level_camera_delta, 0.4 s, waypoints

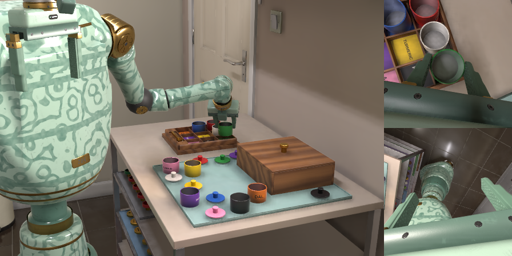R -253 190 855, 0 100 0, -57 0 -82, 110. L 123 587 1790, 12 83 55, 98 -1 -20, 55. Base. Camera 670, 0 32 95, 100 1 0

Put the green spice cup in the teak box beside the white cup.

R500500499 L500528500500500500494
